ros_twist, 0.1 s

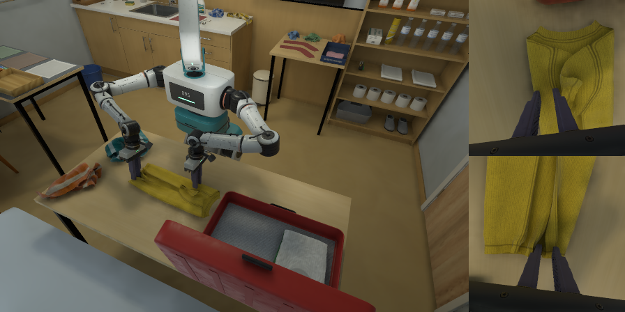R 477 -90 24, 22 2 -98, 97 11 22, 20. L 366 198 33, 11 1 -99, 99 11 11, 24. Base. Camera 977 731 968, -64 -35 -69, -50 86 3

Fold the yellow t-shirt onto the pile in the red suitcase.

right_twist: {linear: {x: -0.037, y: -0.006, z: 0.007}, angular: {x: -0.05, y: 0.40, z: 0.00}}
right_gripper: {position: 0.023}
left_twist: {linear: {x: -0.059, y: -0.007, z: -0.002}, angular: {x: 0.02, y: 0.38, z: 0.00}}
left_gripper: {position: 0.024}
cmd_vel: {linear: {x: 0.000, y: 0.000}, angular: {z: 0.00}}
